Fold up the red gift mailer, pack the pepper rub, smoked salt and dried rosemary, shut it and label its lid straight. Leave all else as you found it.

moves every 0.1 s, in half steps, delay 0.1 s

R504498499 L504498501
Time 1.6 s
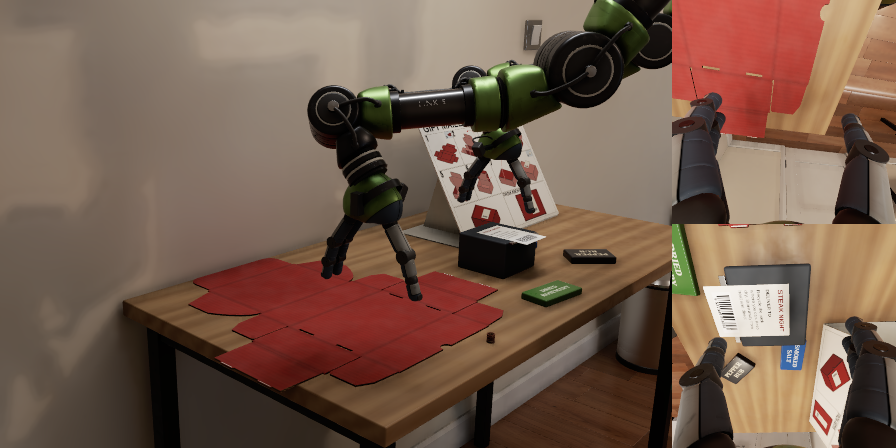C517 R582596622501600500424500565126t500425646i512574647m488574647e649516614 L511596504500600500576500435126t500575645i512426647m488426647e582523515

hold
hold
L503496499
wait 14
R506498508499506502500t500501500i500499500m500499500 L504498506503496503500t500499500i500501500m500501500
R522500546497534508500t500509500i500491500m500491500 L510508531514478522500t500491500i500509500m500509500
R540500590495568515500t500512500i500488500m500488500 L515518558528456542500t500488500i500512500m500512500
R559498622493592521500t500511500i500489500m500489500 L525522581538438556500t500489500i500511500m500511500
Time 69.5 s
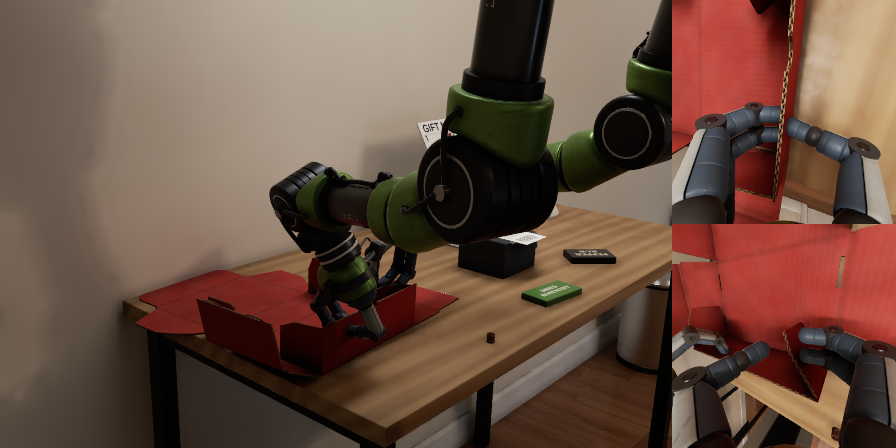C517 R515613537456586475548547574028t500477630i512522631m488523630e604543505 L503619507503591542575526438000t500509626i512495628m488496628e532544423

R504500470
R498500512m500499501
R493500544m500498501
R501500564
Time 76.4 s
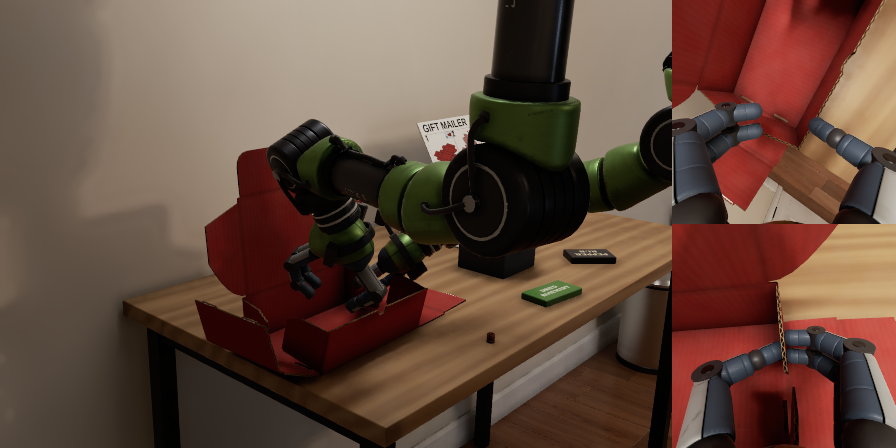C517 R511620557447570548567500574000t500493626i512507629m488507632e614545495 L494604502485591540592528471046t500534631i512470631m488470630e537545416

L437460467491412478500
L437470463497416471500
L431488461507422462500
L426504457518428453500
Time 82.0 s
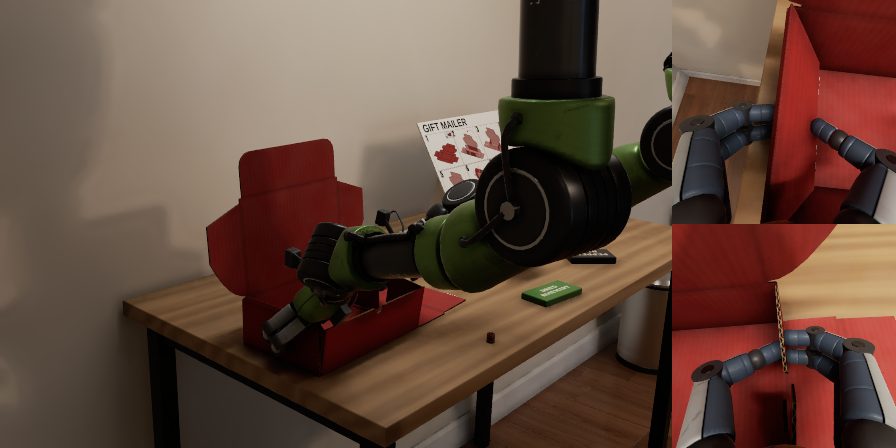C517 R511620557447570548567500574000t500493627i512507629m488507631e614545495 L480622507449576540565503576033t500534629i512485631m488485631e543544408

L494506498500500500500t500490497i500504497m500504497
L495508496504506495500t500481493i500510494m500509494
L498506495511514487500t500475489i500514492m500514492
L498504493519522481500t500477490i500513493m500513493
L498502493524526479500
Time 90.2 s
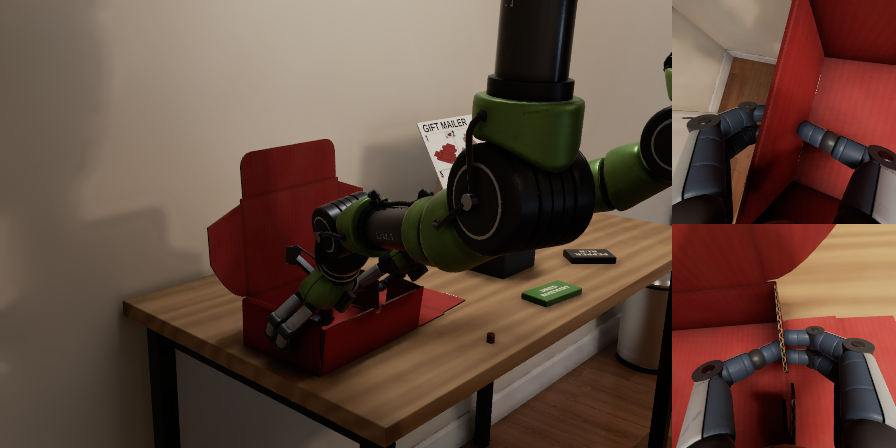C517 R512620557447570548567500575000t500493628i512507629m488507631e614545495 L479623506443582506550529581015t500521622i512488630m488489632e537545415

hold
hold
L493512495503504497500
L493510495511510493500
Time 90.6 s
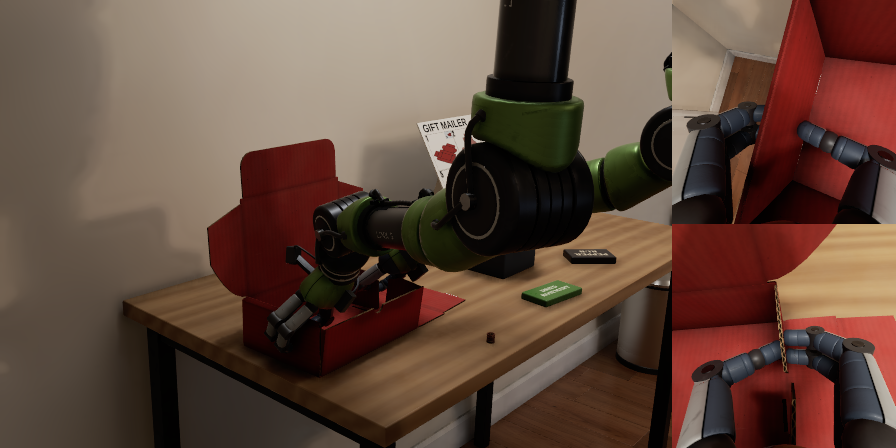C517 R511620557447570548567500575000t500493628i512507629m488507631e614545495 L479623506443582505550529581015t500521622i512488630m488489632e537545415

L493510495519514490500
L493508495521514488500
L496506494522514486500
L495504496522514486500
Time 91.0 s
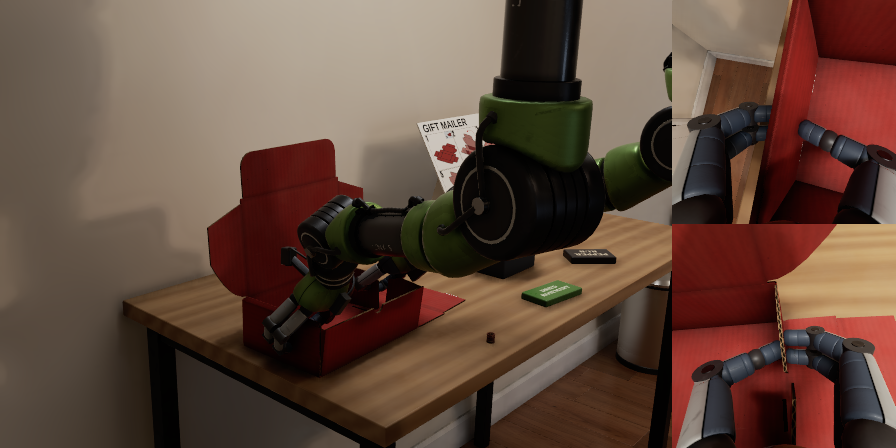C517 R511620557447570548567500575000t500493628i512507629m488507631e614545495 L479623506450585519558517579014t500522624i512490629m488490630e539545413

L497504497522516486500
L499502496524516487500t500487494i500511494m500511493
L499500496524516485500
L501498496522516485500t500483492i500512495m500512494
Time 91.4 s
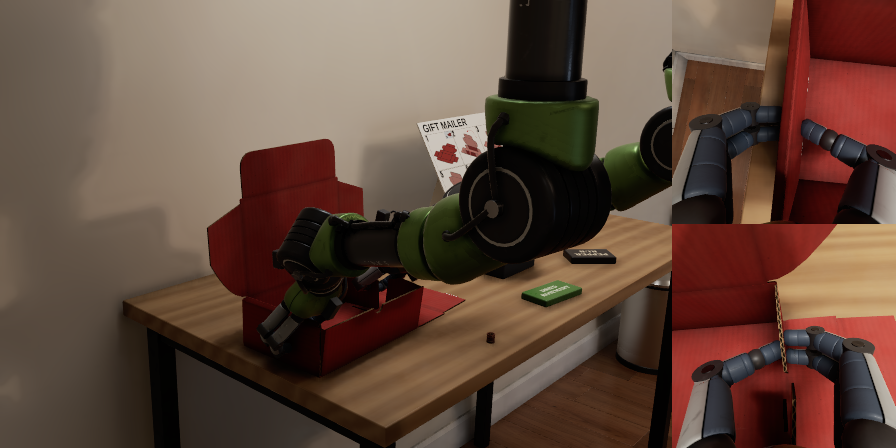C517 R511620557447570548567500575000t500493628i512507629m488507631e614545495 L479623506459585534566502575014t500523625i512491628m488491629e540544411

L501498498517512489500
Lt500482490
Lt500483489i500511495m500510495
L500498500t500486491i500508497m500508497
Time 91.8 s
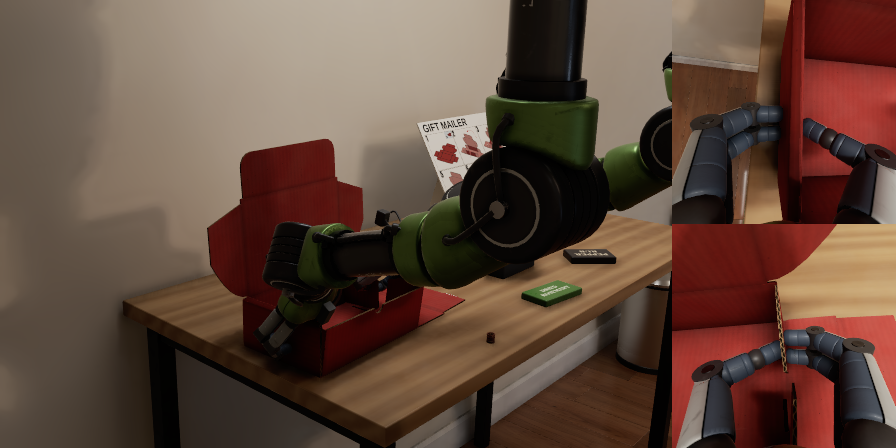C517 R511620557447570548567500575000t500493628i512507629m488507631e614545495 L479623506466584543570492571015t500523627i512492629m488492629e541544412

Lt500487492i500507498m500507498
hold
Lt500485491i500508497m500507497
Lt500486491i500507497
L501500498500500500500t500493496i500504499m500504499
L503500499497498501500t500501500i500501500m500501500
L504502501495496502500t500501500i500499500m500499500
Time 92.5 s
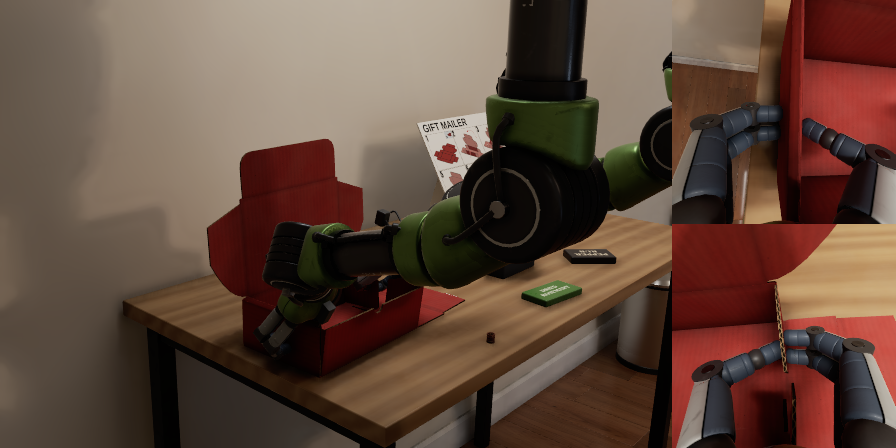C517 R511620557447570548567500575000t500493628i512507629m488507631e614545495 L479623506466584543570492571016t500524627i512491630m488491630e541544412

L506502502492496504500t500502500i500497500m500497500
L507504505492496504500t500502500i500496500m500496500
L507506505492494504500t500507503i500488500m500488500
L506506506492494506500t500509504i500483500m500483499
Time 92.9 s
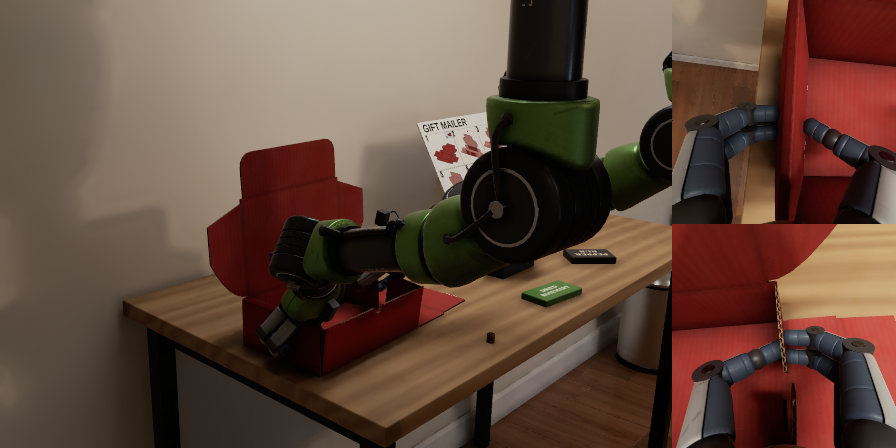C517 R511620557447570548567500575000t500493628i512507629m488507631e614545495 L480623506463585539568497573023t500528628i512487630m488487631e541544412

L504506508490494505500t500509504i500485500
L504504508490494505500t500506503i500493500m500494500
L504504508492494504500t500504502i500499500
L504504506492494504500
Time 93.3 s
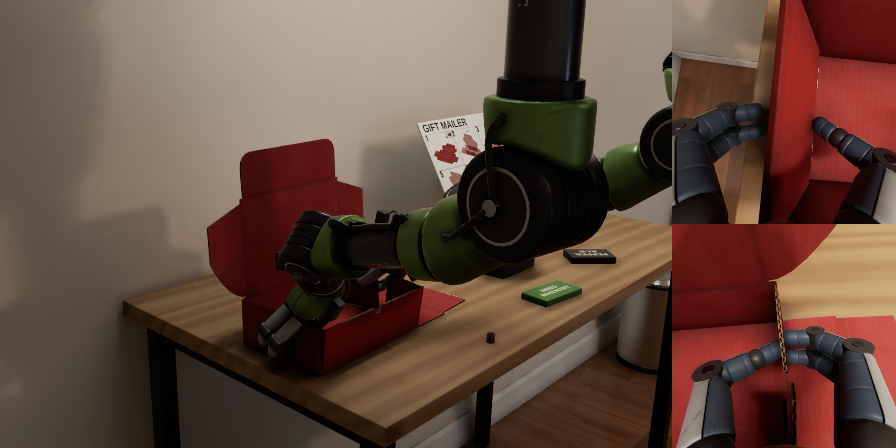C517 R511620557447570548567500575000t500493628i512507629m488507631e614545495 L481624507460586532566502575048t500538633i512472630m488473630e540544412

L504506506492494506500t500500501
L504506506490494505500t500499500
L502504505492494506500t500498499
L502502505492496504500t500497499
